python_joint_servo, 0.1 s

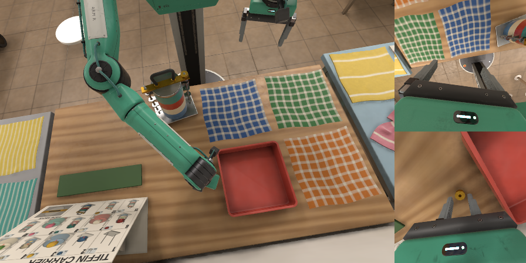R joints 73 4 -94 42 -98 74 -112, 741 -44 44, 0 0 -100, 46 89 0, 36. L joints 86 55 -73 139 99 -100 63, 376 208 330, 0 -1 -100, -36 -93 1, 110. Torso joints 718. Base. Camera 816 -29 763, -36 -1 -93, 14 99 -6
right.servo_j([1.275, 0.070, -1.645, 0.739, -1.705, 1.288, -1.963])
right.gripper.move(0.036)
left.servo_j([1.505, 0.963, -1.273, 2.422, 1.731, -1.752, 1.105])
left.gripper.move(0.110)
torso.move(0.718)
base.move(0.000, 0.000, 0.000)

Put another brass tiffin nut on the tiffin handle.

right.servo_j([1.255, 0.054, -1.649, 0.700, -1.709, 1.266, -1.981])
